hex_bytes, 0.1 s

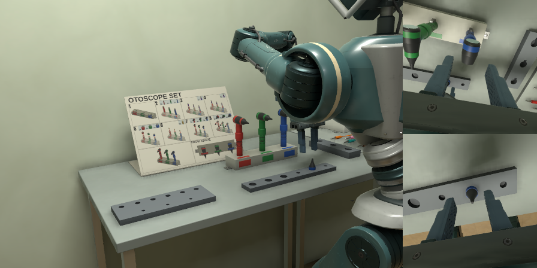R 343 364 1180, 4 100 -7, 89 0 45, 40. L 299 216 1357, 0 100 0, 89 -1 45, 46. Base. Camera 1248, -1 24 97, 100 5 0

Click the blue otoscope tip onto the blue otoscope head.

7EE80A8257F6730803A2880080080080080080093D800800800
